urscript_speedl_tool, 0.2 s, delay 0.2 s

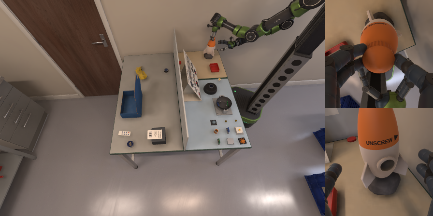R 543 1051 1391, -94 26 24, 25 0 97, 112, tips 0 -65 145, 12 64 147, -12 64 147. L 464 968 1412, 0 100 0, 51 0 86, 36, tips 0 28 145, 12 -25 147, -12 -25 147. Base. Camera 2003, -5 85 52, 100 5 0

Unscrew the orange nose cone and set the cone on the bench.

speedl(in_tool([0.001, 0.002, 0.089, -0.04, 0.00, 0.02]), a=5) # right
rq_move(46) # right
set_thumb([0.000, 0.026, 0.001]) # right
set_index([0.000, -0.024, 0.002]) # right
set_middle([0.000, -0.024, 0.002]) # right
speedl(in_tool([0.000, 0.000, 0.000, 0.00, 0.00, 0.00]), a=5) # left
rq_move(213) # left
set_thumb([0.000, 0.000, 0.000]) # left
set_index([0.000, 0.000, 0.000]) # left
set_middle([0.000, 0.000, 0.000]) # left
set_base([0.000, 0.000, 0.00])
